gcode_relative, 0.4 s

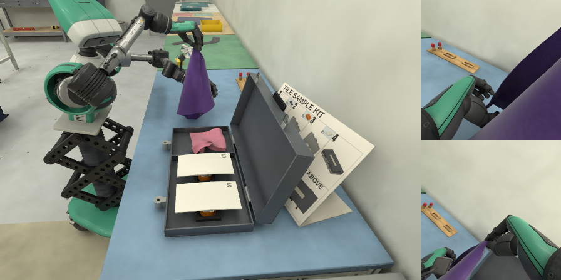R 541 -94 360, 48 14 -87, 83 24 50, 0, tips 14 44 124, 21 50 126, 5 50 126, -13 47 122, -27 49 110. L 598 -66 134, 49 -65 -57, -80 -60 1, 40, tips 15 -19 125, 21 -74 126, 4 -74 125, -13 -75 122, -28 -77 110. Base. Camera 516 -1112 627, 6 81 -58, 100 -8 0

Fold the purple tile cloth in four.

T2 G91 G1 X0.0 Y0.0 Z0.0 A0.0 B0.0 C0.0 S30.7
T2 M100 (thumb) -0.4 -5.4 0.5
T2 M100 (index) 0.0 5.0 0.0
T2 M100 (middle) -0.2 5.2 0.0
T2 M100 (ring) 0.0 5.0 0.0
T2 M100 (little) 0.0 4.2 0.0
